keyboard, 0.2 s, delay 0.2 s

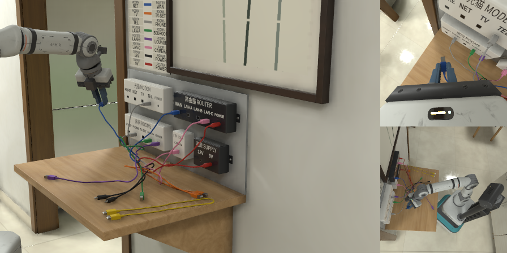R -296 345 1834, 15 87 46, 96 -1 -28, 14. Base. Camera 564, 0 23 97, 100 0 0

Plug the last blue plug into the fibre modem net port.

> d13 w23 i1 e11 x14
